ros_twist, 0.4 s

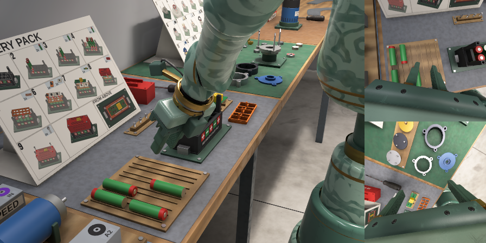R 464 -242 204, 0 0 -100, -71 -71 0, 110. L 331 381 90, 51 -6 -86, -23 -97 -7, 29. Base. Camera -82 947 467, 50 -76 -42, -84 -55 0

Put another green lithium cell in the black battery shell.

right_twist: {linear: {x: 0.000, y: 0.000, z: 0.000}, angular: {x: 0.00, y: 0.00, z: 0.00}}
right_gripper: {position: 0.110}
left_twist: {linear: {x: -0.116, y: 0.045, z: -0.066}, angular: {x: -0.14, y: -0.50, z: 0.73}}
left_gripper: {position: 0.029}
cmd_vel: {linear: {x: 0.000, y: 0.000}, angular: {z: 0.000}}
